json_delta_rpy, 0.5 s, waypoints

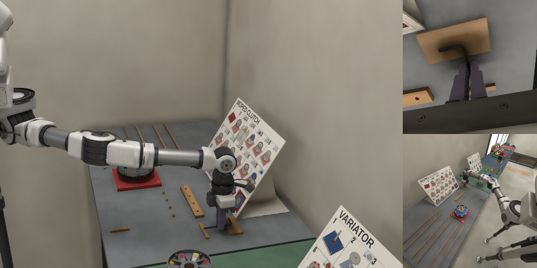R 816 -369 23, -1 -1 -100, -1 -100 1, 5. Base. Camera 347 -1602 903, 28 87 -40, 95 -30 3

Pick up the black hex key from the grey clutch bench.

{"arm": {"position": {"x": -21.3, "y": 53.3, "z": 101.7}, "rotation": {"roll": 0.2, "pitch": -0.2, "yaw": 22.3}, "grip": 0.00}, "base": {"forward": 0.2, "left": 0.0, "turn_left": 0.0}}
